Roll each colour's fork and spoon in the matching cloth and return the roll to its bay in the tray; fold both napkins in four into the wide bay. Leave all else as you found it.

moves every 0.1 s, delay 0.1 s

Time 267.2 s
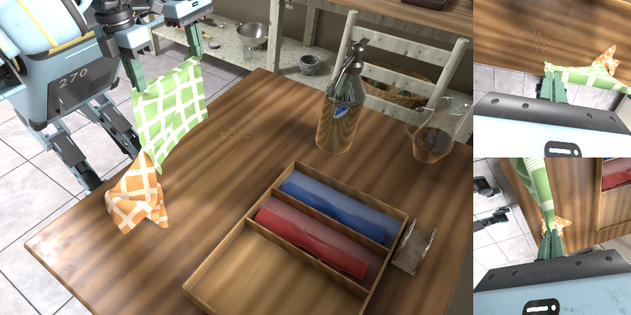C545 R450607407514598490578483440002e384574368 L477607443514599490440500420002e496573519

R501510499 L501510500
R501514499 L501514499
R501516499 L501516499
R502517499500499500500 L502517499
R503517498 L503518499
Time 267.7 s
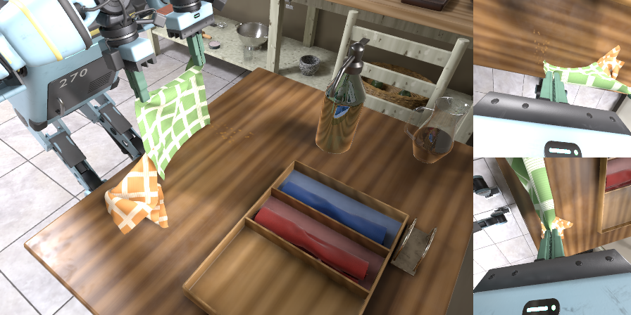C545 R451613407514598490578483440002e384578366 L478613443514599490440500420002e497576519

R506515496 L506515496
R509512493 L509511493
R512508491 L512508491
R514505489499500500500 L514506490
R514505489e505500503 L515505489
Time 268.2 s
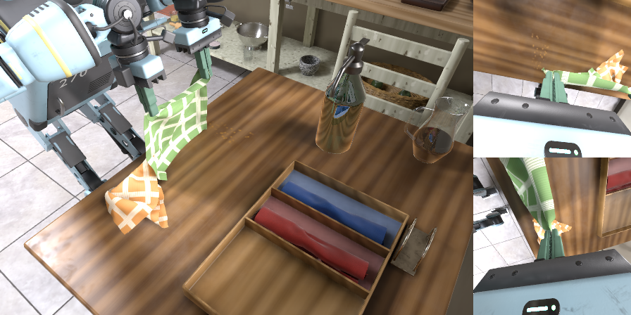C545 R455620403514599490579483441002e386582365 L483620439513599490440500420002e499580518

R514506489 L514505489e499501494
R514505489 L513505489
R513504489 L513504490
R511504491 L512504492
R509503493 L509503494
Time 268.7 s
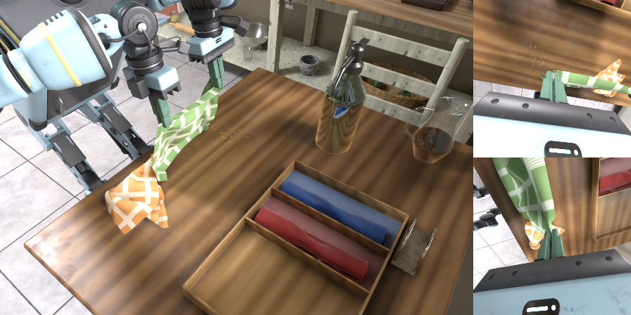C545 R463623397514599490579483441002e389583366 L490623433513599490440500420002e498582514

R506502496 L506502496
R503501498 L504501497
R501501499
hold
hold
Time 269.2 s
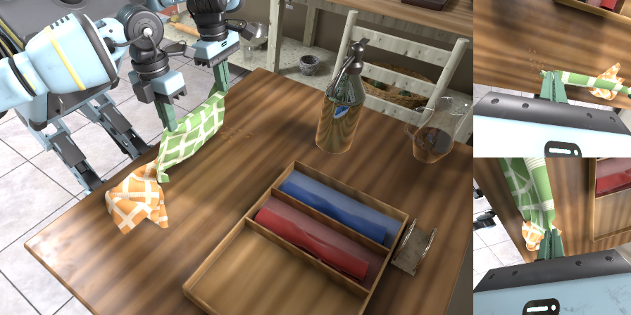C545 R465624396514598489579482441002e390584367 L493624432514599490440500420002e498583512

hold
hold
hold
R500499499
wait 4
R501501499 L501501499
R502501497 L503501498
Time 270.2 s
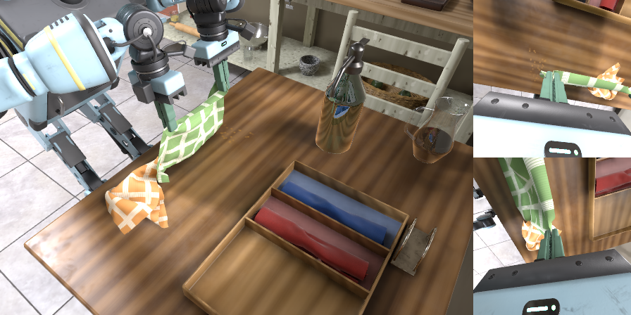C545 R465623395514598489579482441002e390584367 L493624432514599489440500420002e498583513

R505502495 L506502496500500499500
R508503493 L509503494
R511505491499500499500 L511505492
R514505489 L513505490499500499500
R515505489499500499500 L515506489
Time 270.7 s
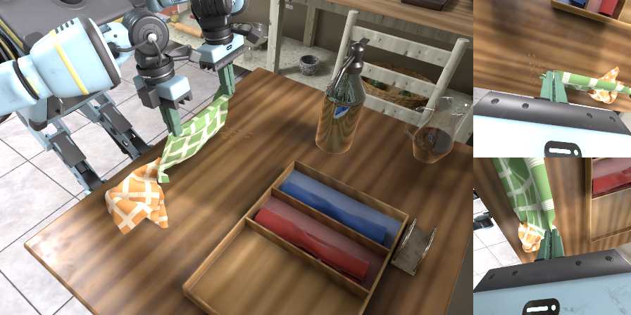C545 R469625392514598489578482441002e392586368 L496625429514598489440500420002e498584510

R515506489 L516506489
R515506488499500499500 L515506489499500499500
R514507488 L515506489499500498500
R513508489498500499500 L515509490
R513510490498500498500e504502503 L513511490499500499500
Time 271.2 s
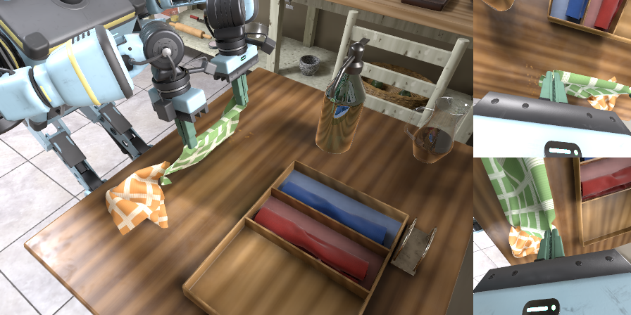C545 R477628386516598488578480441002e396588370 L505628423516598487440500420002e497587506

R512513491 L512513491499500498500
R510514492499500498500 L511514492499500498500
R510516492498500498500 L510515493499500498500
R510515491 L510515493499500498500
R510515492499500499500 L510515493499500498500
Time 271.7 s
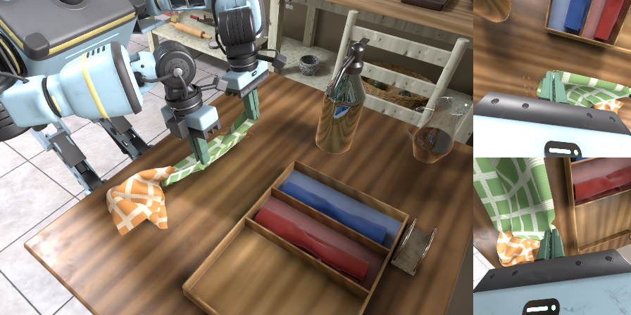C545 R484636381519597486577476441002e399592371 L511635418519597486440500420002e497591502

R510515492498500498500 L511516492499499498500
R510515492 L510516493499499498500
R509516492499499499500 L510515493498500498500
R508517493499500498500 L509516494
R507517494498500498500 L508517495
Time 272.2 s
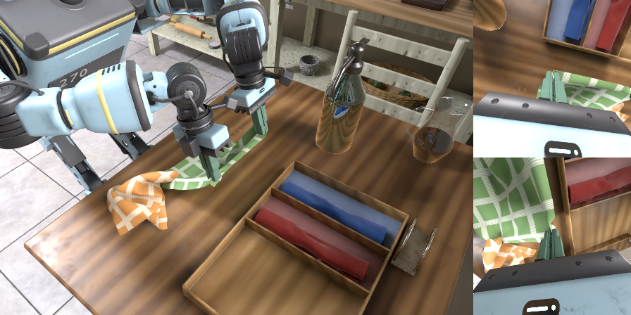C545 R490644377521596484577473442002e402597373 L517644413522596483440500420002e496596499

R507518494 L507518495500500499500
R507517494499500499500 L507518495499500498500
R506518495e502506502 L507518496
R506518495499500499500 L506518496
R506518495 L506518495499500499500
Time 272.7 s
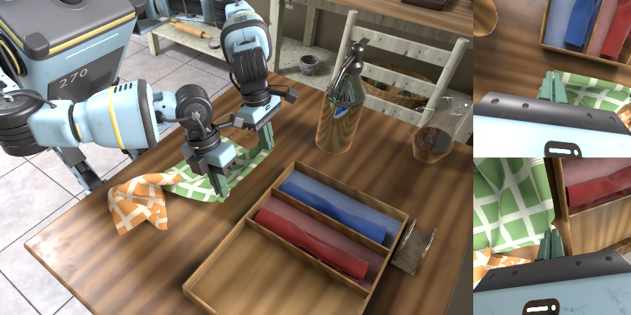C545 R493654374524596482576471442002e404602374 L521654410523596482440500420002e496601497

R505518495499500499500 L506519496
R505518495 L506518497500500499500
R505517496 L505517497
R504515497 L504515497
R502512497 L503511498
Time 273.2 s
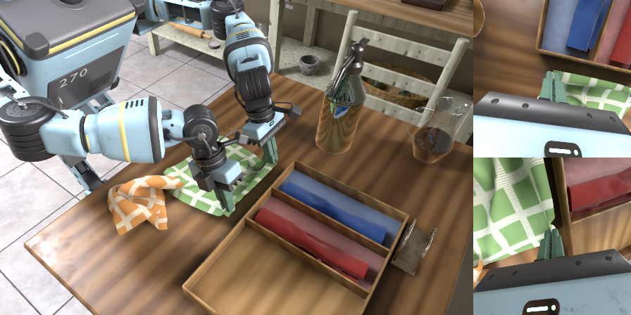C545 R497664372525595482576469443002e406607375 L524664408525595481440500420002e495607494

R501508498 L502508499
R501504499 L502505500
hold
hold
hold
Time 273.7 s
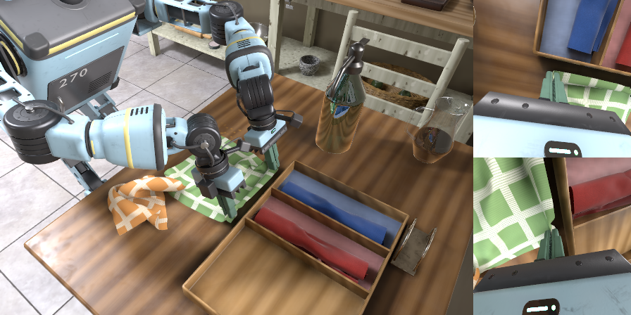C545 R498668371525595482576469443002e407610376 L525668407524595481440500420002e494609493

R500501500500500500512 L499501499500500500512
R501502500 L499503499
L499503499
hold
R500500501
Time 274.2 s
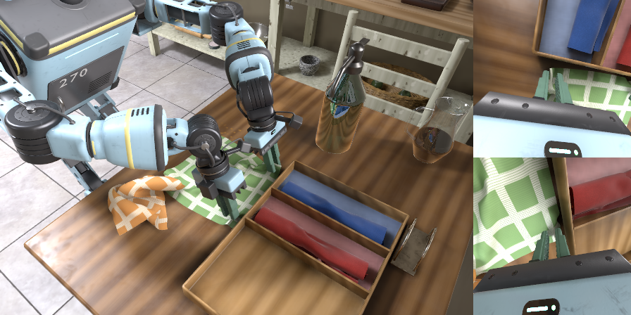C545 R498668371525595482576469443014e407610377 L525669407525595481440500420014e494610492

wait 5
L499500499
hold
L500500499
hold
hold
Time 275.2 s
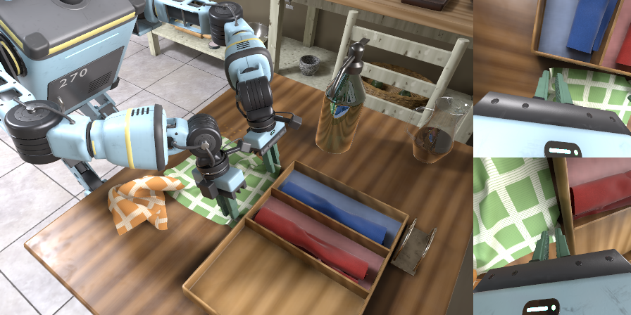C545 R498668371525595482576469443014e407610377 L525669407525595481440500420014e494610492

L501500502
R501500499 L502500503
R502499499 L505500506
R502498499 L507500509
R502497498 L509500513
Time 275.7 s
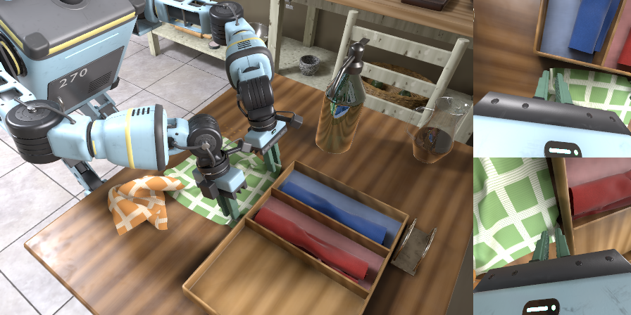C545 R498668371525595482576469443014e408610377 L525669408524595481440500420014e495610493

R502496498 L509498514
R500491500 L506493512
R497486502 L502486509e505489510
R495482502 L499482508e504486509
R494482503 L496481507
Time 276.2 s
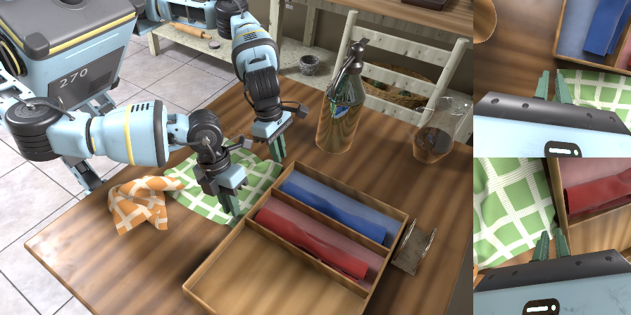C545 R498664371525595482576469443014e408608377 L529666414525595481440500420014e498607500

R492483502500500501500 L495482507500499501500
R489486501501500502503 L493485507501497502500
R485488498502500503500e491490492 L491488506502496503500
R482491497503500504505e489491491 L487492506503495505500
R480492495504500505500 L486494507503494505500
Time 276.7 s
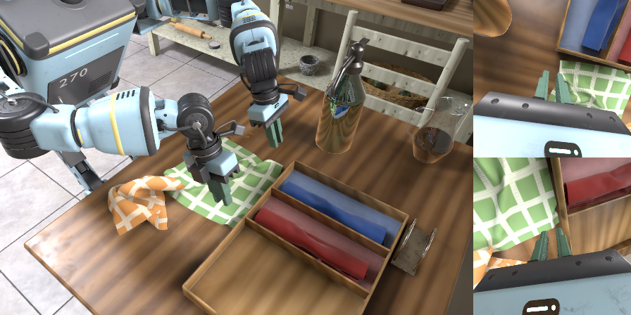C545 R493655371523596483577472442017e404603373 L526657418523596483443499418014e499602504

R480494496504500505500 L486493507503493505500
R480492496504500505500 L486493507502493505500
R479493496504500505504 L485494506502494505500
R480493496504500505500 L486494507503494506500
R480493495504500505500 L485493506503494506500
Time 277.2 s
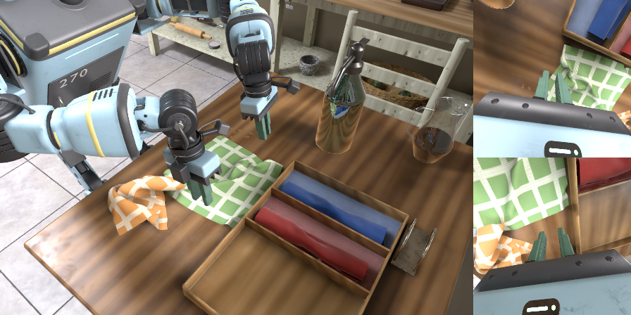C545 R482651369514599490579483441024e397600368 L518653422515598490453498412014e499600504

R480492495503500505500 L486493506503494505500
R479492496503500505504 L486493507503493505500
R481493496504500504500 L486493507503494505500
R482493496504500504500 L487494506502494505500
R484494496503500504500e492493496 L489495505502495504500
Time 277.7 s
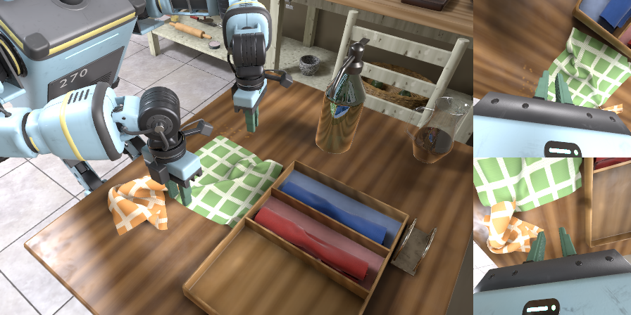C545 R470647366505600496580494440028e391599364 L510649426506600497464499407014e499598505

R488496498502500503500e493494497 L491496504502496503500
R492497498501501502500 L494498503501497502500
R495499499 L497499502501499502500
L499499500
R499500500
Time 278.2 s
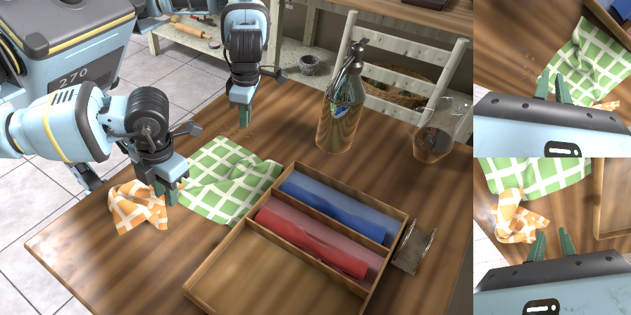C545 R464645365500600500580500439028e387597362 L506647428500600500471500404014e499597505

hold
L500500500
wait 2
R499501500 L498501499500499500500
R496501500500501500500 L496501497
R492502500500503500500 L492503494500498500500
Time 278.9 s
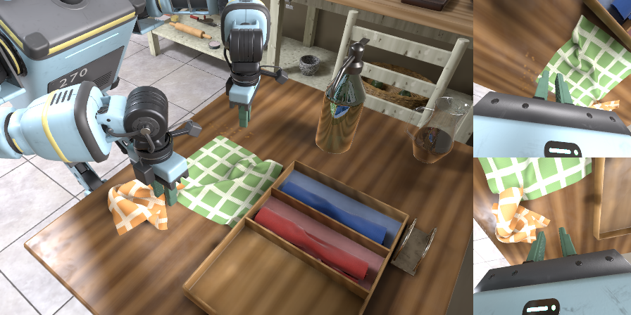C545 R464645365500600500580500439028e387597362 L505647428500600500471500404014e499597505

R489503500501504500500 L488504491500497500500
R485505500501505500500 L484505487500497500500
R482506501500506500500 L481506485500496500500
R480506501500507500500 L479507484500495500500
R480506500500507500500 L479507483500495500500
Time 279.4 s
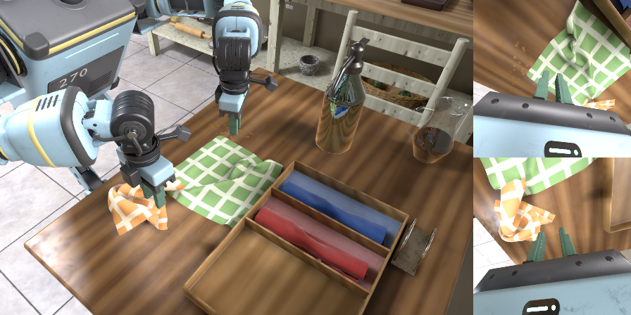C545 R457647365500600500574500433028e380599358 L498650422500600500476500403014e497598499

R480506500500507500500 L479507483500495500500
R480506501501507501500 L479508483500495500500
R480507501501507501500 L479509484499495500500
R482509501500507500500 L481511485499496499500e491501486
R485514501500506500500 L485515488500498499500
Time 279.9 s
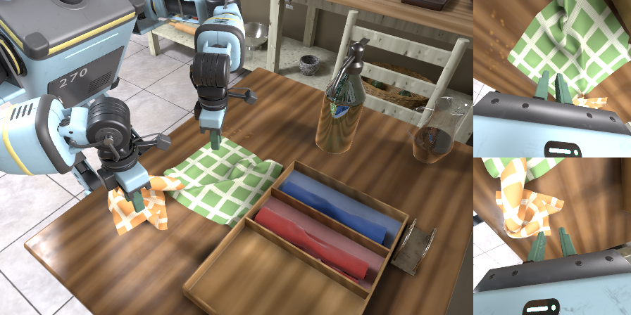C545 R446651365500600500564501424028e370601354 L486654413500600500486500401014e492600490

R488517501500504500500 L488518490
R491516501500503500500e492503498 L491519493
R493513501 L494516495
R495509501500501500500 L496510497
R497506500 L497506498
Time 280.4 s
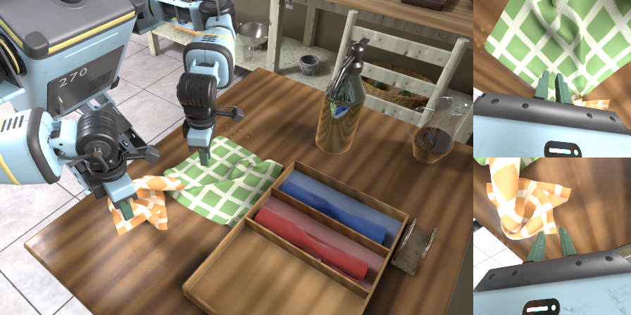C545 R440658366500600500558500419028e364603352 L480663408501600500488500401014e488604484

R499503500 L499503499
R500501500
hold
hold
R500500500
R499502500500500500503 L500501500
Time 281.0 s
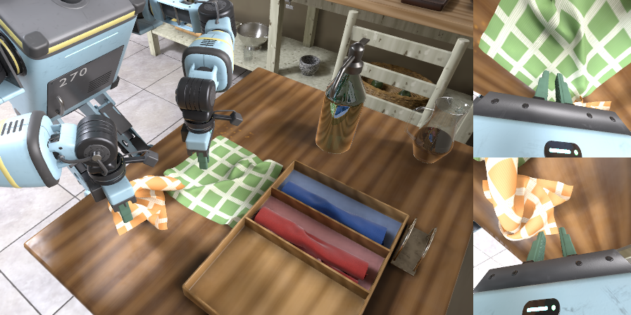C545 R439660366500600500558500418028e363604352 L479665407501600500488500401014e488605484

R498504500 L500502500
R497506501500499500500 L500503500
R495508501500498500500 L500504500
R494509500500498500500 L500505500
R494510500500498500500 L500505500
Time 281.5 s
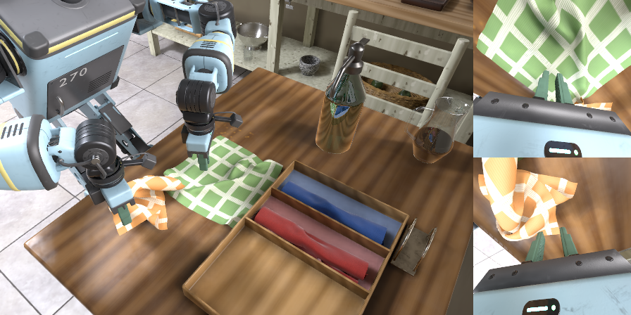C545 R437663366500600500559500420031e362605352 L479667407501600500488500401014e488605484

R494511501500498500500 L500505500
R495511501500498500500 L500506500
R497511500 L500506500
R499510500 L500506500
R500508500 L500505500
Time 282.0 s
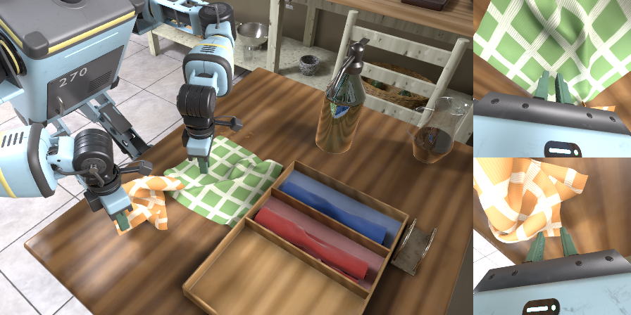C545 R435669366500600500562500421031e359608352 L479670407501600500488500401014e488607484

R500505500 L500504500
R500503500
hold
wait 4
R500501500 L500501500
R500502500 L500503500
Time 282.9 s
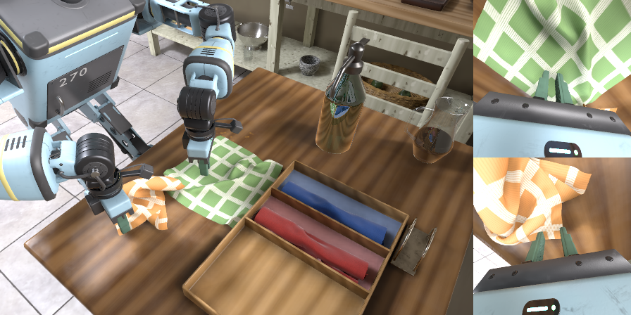C545 R435671366500600500562500421031e359609352 L479671407501600500488500401014e488608484

R500503500 L500504500
R500503500 L500503500
R500504500 L500503500
L500504500
R500504500500500500495
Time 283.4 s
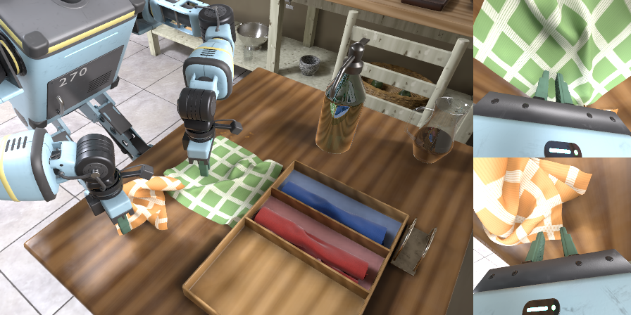C545 R435672366500600500562500421031e359610352 L479672407501600500488500401014e488608484

hold
hold
L500503500
R500504499500500501495
hold
L500504500
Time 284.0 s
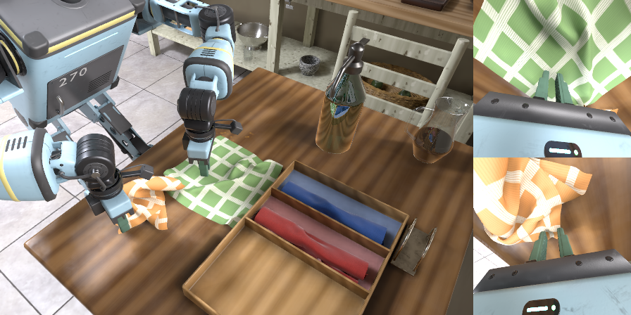C545 R435672367500600500562500421021e360610352 L479672407501600500488500401014e488608484

R499503500
R499503500501500500496
R500504500 L500503500
R500504499500500500500
hold
R500504499500500500495
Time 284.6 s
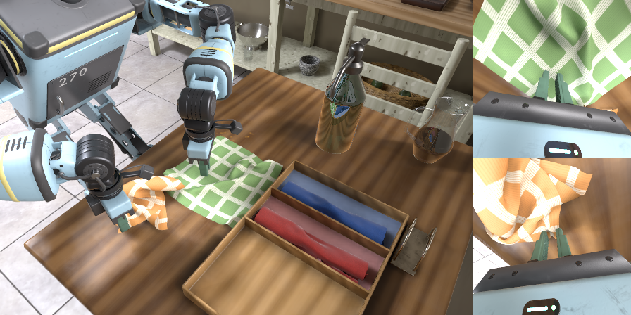C545 R435672367500600500562500421017e359610352 L479672407501600500488500401014e488608484

L500504500
R499503500
hold
R500504500500500501497
R500504500500500501497 L500503500
hold
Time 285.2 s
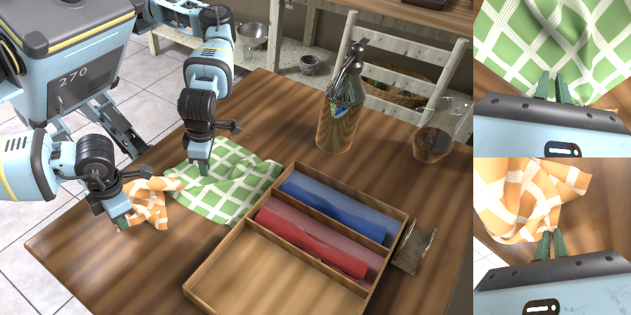C545 R435672367500600500562500421009e359610352 L479672407501600500488500401014e488608484

hold
R499503499500500500497 L500504500
hold
R500504499500500500504
hold
R500504500500500501495 L500503500
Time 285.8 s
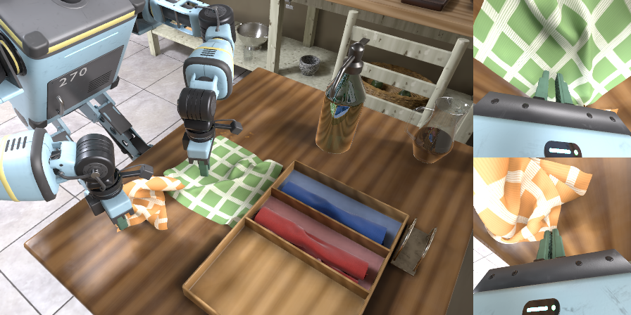C545 R435672366500600500562500422004e359610352 L479672407501600500488500401014e488608484

hold
L500504500
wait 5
R499503499
R499502499
R498500498
R497497496
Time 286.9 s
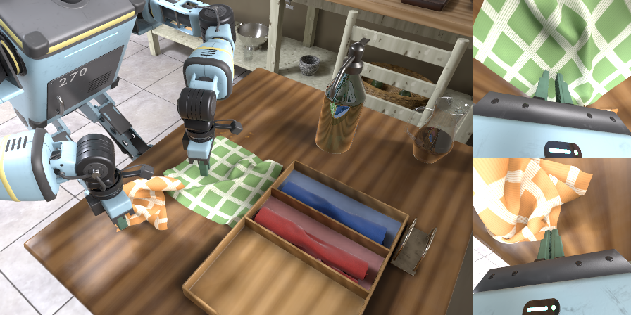C545 R435672366500600500562500422002e359610352 L479672407501600500488500401014e488608484

R496494495
R496492495
R496492494
R495492493
R495493492
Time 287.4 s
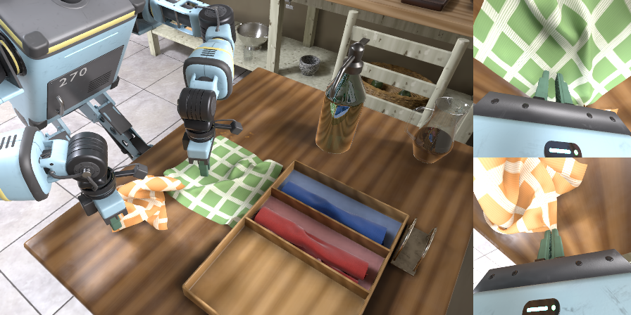C545 R432668364500600500562500422002e357608351 L479672407501600500488500401014e488608484

R494494492
R494495492
R494496492
R494496492
R494496492
